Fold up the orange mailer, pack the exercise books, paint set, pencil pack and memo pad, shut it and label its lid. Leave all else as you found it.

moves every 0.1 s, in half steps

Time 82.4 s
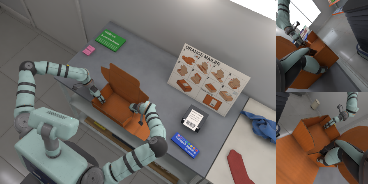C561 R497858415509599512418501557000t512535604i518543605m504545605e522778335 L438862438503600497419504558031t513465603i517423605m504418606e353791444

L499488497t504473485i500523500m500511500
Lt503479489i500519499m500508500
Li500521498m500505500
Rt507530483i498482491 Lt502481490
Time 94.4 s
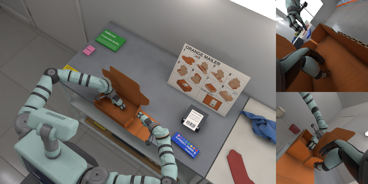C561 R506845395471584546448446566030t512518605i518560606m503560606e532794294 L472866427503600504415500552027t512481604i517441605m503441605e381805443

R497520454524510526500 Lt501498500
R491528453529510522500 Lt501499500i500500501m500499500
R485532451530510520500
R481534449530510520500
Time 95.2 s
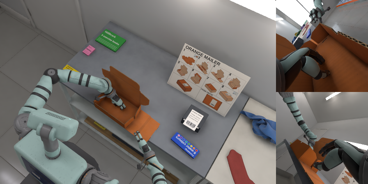C561 R500857374461544581480410540030t512518605i518560606m503560606e528813275 L472866427503600504415500552028t512481604i517441604m503440605e381805443

R484556467530508516500e484588494 Lt501495500i500502500m500501500
R486578481530508516500e477614509 Lt501494500m500502500
R491594496530508513500 Li500503500
R494596508527506511500 Lm500501500
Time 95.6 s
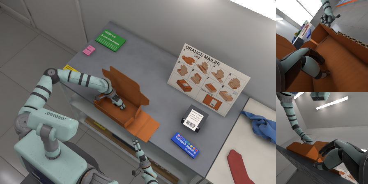C561 R497873369463519591492402518030t512518605i518560606m503560606e523836276 L472866427503600505415500552027t512481604i517441604m504442605e381805443

R498560525514506507500 Lt501496500i500502500m500499500
R503518538503506502500 Lt501497500i500501500
R505500542498506499500 Lt501498500
R505494539496508499500 Lt501499500i500500501m500499500
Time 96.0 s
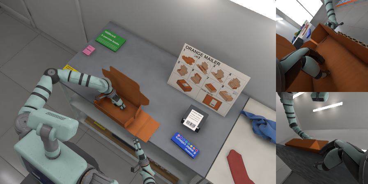C561 R498880376467512594496401511030t512518605i518560606m503560606e518848283 L472866427503600505415500552027t512481604i517441605m503441605e382805443

R501476527
R499456516 Li501499500
R497450515492500497500 Lt501499500
R495450521484498494500m500501500
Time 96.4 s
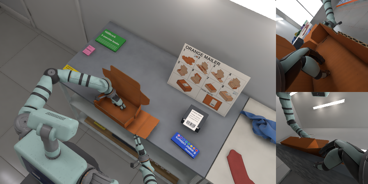C561 R498873381469515594496401514029t512518605i518560606m503559605e521844282 L472866427503600505415500552028t512481604i518441604m503440605e381805443

R495450525477494492500m500502500 Lt500499500i500500501
R495454525472490488500e533426508 Lt500496500i500502501m500501500
R496458524470488487500 Lt501494500
R495462521470486487500 Li500502500
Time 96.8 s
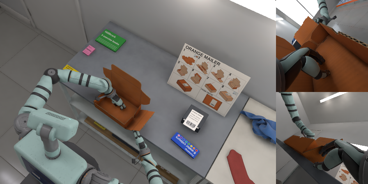C561 R497864386465536587486407533029t512518605i518559605m503560605e527829283 L472866427503600504415500552028t512481604i517442605m503441605e381805443

R493468522470486487500i500502500m501501500 Lt501496500i500501500
R493472524470486487500 Lt500497500i500501500
R495474525471484485500i500503500 Lt500498500i501500500m500499500
R495476525474482485500i500503500m500501500 Lt500499500i500499500
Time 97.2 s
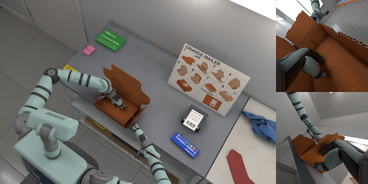C561 R496859390461558572472418551029t512518605i518559605m504561605e531816287 L472866427503600505415500552027t512481604i517442605m503441605e381805443

R497478529476480486500
R500480532477478487500i500503500
R503482531480476487500i500503500m499500500
R505482532483472486500i500503500 Lt501500500
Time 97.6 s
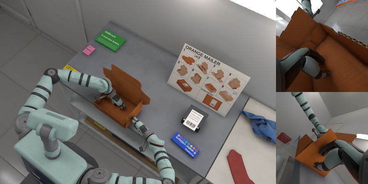C561 R496855396458573554455431557030t512518605i518561605m504561605e533805298 L472866427503600505415500552028t512481604i517441604m503440605e382805443

R512476529483472486500
R515470527482474483500
R517462521483476482500i500500501 Lt501497500i500500501
R519458515484480484500i500498500 Lt501494500i500502501m500501500
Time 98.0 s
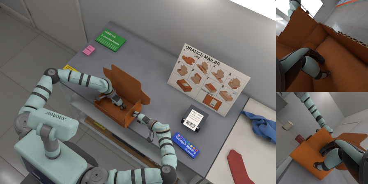C561 R499849401458583536436445553031t512518605i518563605m503560605e533794310 L472866427503600505415500552028t512481604i517441604m503440605e382805443

R512472511490488491500i500498500 Li500502500
hold
Lt501496500i500501500
Lt501498500i500501500
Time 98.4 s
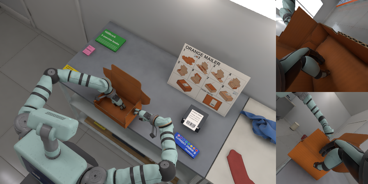C561 R501846402460587530431450552030t512518605i518561605m503560605e532791313 L472866427503600505415500552027t512480604i517441605m503441605e381805443

Rm501501501 Lt500499500m500499500
Li500500501
Rm501501501
R497500501 Lt501500500
Rm500501500 Li500499500
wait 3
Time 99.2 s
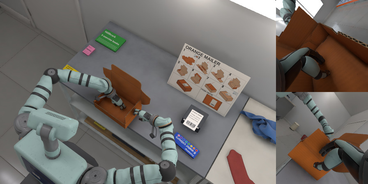C561 R501846402460587530431450552030t512518605i518561605m504561606e532791313 L472866427503600504415500552028t512481604i517441604m503440605e381805443

R492484504498500496500t500495500i500505500m499507499 Lt501496500i500501500m500501500
R486472510494500491500t500491500i500509500m499512499 Lt501495500i500502500
R477482516492500490500m499513499
R471498521492500490500m500511500
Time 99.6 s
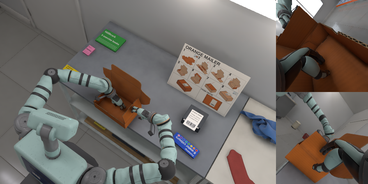C561 R498843403464589527429455554045t512511605i518568605m503569605e531787314 L472866427503600505415500552027t512481604i517441604m503441605e381805443

R470508523490500486500 Lt501497500i500501500
R470516523485500483500 Lt501498500
R471522521483500479500 Li500500501m500499500
R475526519482500476500i500502500m500502501 Lt501499500
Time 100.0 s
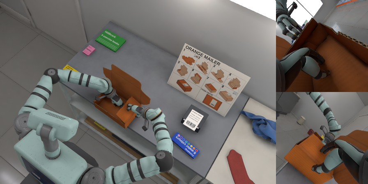C561 R493847408476595518424470558050t512509605i518568605m503574605e528782323 L472866427503600505415500552027t512481604i517441604m504441605e382805443

R482532517481500475500 Li501499500
R488532514482500476500i500503500m500496500 Li501499500
R493520510488500485500m500495500 Lt501500500
Lt500499500
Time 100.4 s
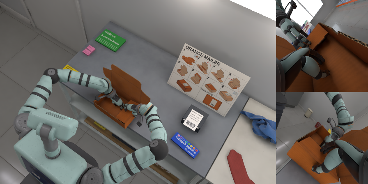C561 R490853410491599506421489560050t512509605i518571605m503573605e523777333 L472866427503600504415500552028t513480604i518441604m503440605e381805443

Rm500496500 Lt500497500i500502500m500501500
Ri500499500 Lt500495500i500503500
Lt501494499i500504500
Rm500498500
Rt500503500i500497500m500497500 Lt501496500i500502500
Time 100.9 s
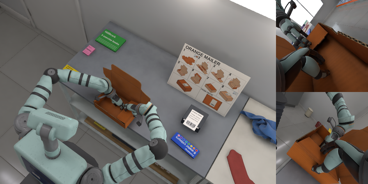C561 R490853410491599506421489560049t512509605i518570605m503570605e522777333 L472866427503600504415501552027t513480604i518441604m503441605e381805443

R501506498499500497500t500505500i500495500m500495500 Lt500497500
R502514497t501500500i500495500 Lt500498500i500501500m500499500
R504518498497500498500t500499500i500495500 Lt500499500
R503518499497500498500i500495500m500495500 Li500500501
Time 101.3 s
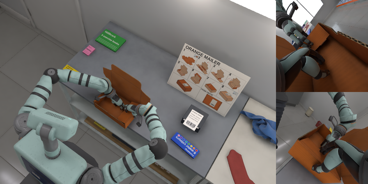C561 R491855410493600505421491560045t513510605i518566605m503568605e522777334 L472866427503600504415501552027t512480604i517441604m503440605e381805443

R503518499498500496500t500508500m500498500
R504518498498500496500 Lt501498500i500501500
R504518498497500498500
R502518497497500498500t500507499i500496500m500497500
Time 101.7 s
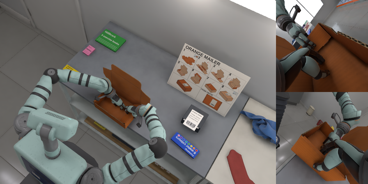C561 R492859409495600504421494560036t513516605i518563605m503566605e522778335 L472866427503600504415501552027t512480604i517441604m503440605e381805443

R502520497498500496500i500495500
R503518499498500496500i500494499m500496499 Lt501497500i500502500m500501500
R501512498t501505499i500494499m500496499 Lt501496500
Rt501506499i500494499 Li500503500
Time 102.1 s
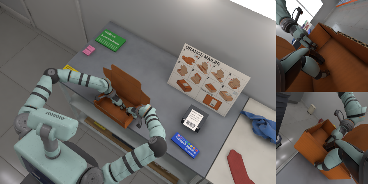C561 R492862409497600502420496561028t513520604i518559605m503562604e522779336 L472866427503600504415500552027t512480604i517441604m503441605e381805443

Rt501507499m500497500
Rt501508499i500495499 Lt501497500i500502500
Rt501509498i500494499m500497500 Lt501498500
Rt501510498i500493499m500497500 Lt501499500i500500501m500499500
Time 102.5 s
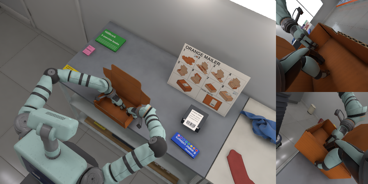C561 R492862409497600502421496561022t513522604i518556604m503559604e522779336 L472866427503600504415500552027t512480604i517441604m503441605e381805443

R499498502t501511497i500493498m500497499
R500496500t501512497i500492498m500497499 Lt501500500
R500494500t501514496i499491498m500496499
R500492500t501514496i499490497
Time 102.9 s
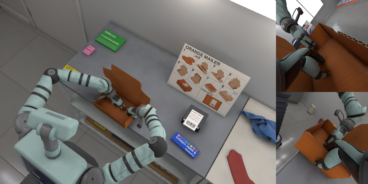C561 R493862409497600502420496560020t513523604i518556605m503557604e522779336 L472866427504600504415501552028t512481604i517442605m503440605e381805443

R501492498t501516495i499488497m500496499 Lt501498500
R501492498t501517495i500487497m500495499 Lt501497500i501500500m500501500
R501490498t502518494i500486496m500494498
R503488499t502519494i500484495m500493498 Li500501500
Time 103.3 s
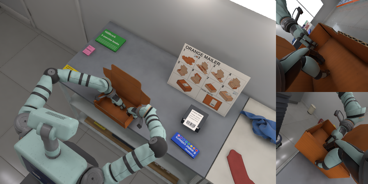C561 R493861409497600502420496560019t513525604i518556606m503557605e522779335 L472866427504600504415501552027t513480604i518441604m503441605e381805443

R504488498t502520493i499483494m501492497 Lt500497500
R502486497t502521492i499482493m501491497
hold
Rt502523491i499481493m500491497
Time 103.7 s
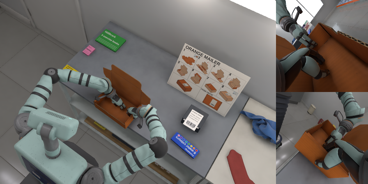C561 R493861408497600502420496560016t513526604i518554605m504555605e522778335 L472866427504600504415501552026t513479603i518441604m504441605e381805443

Lt500499500i500501500
Rt502525490i499481493m500491497 Lt500500501m500499500
Rt503526489i499481493 Li500500501
Rt503527488i498482493m500492497 Lt500501501
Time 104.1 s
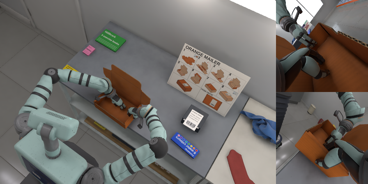C561 R494861408497600502421496561005t513530603i520547604m504549603e522778334 L472866427503600504415500552026t512480604i517442605m503440605e381805443

Rt503528487i497483492m500493497
Rt503527487i497484492m500495498
Rm500494498 Li500498500
Ri499483492
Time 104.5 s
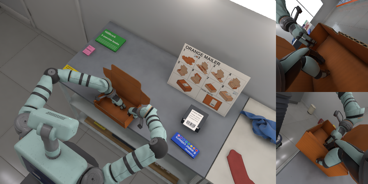C561 R494860408497600502421496561004t513530604i520546604m503547603e522778334 L472866427503600504415500552027t512480604i517442605m503440605e381805443

Rt503522490i497487494m500495498
Rt500508497i498495498m500499499 Lt500501500
Rt499500500i500501500m500501500
Rt500499500i501502500m500502500
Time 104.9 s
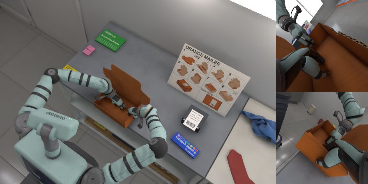C561 R493860408497600502420496560007t513528604i519547604m503548603e522778334 L472866427503600505415500552027t512480604i517442604m503440605e381805443

Rt500499500i500502500m500503500 Lt501500500
Rt500500499i500503500m500503500 Lt501497500i500501501m500501500
Rt500495499i500506500m500506500 Lt501496500
Rt500491500i500510501m500509502 Lt501495500i500502500
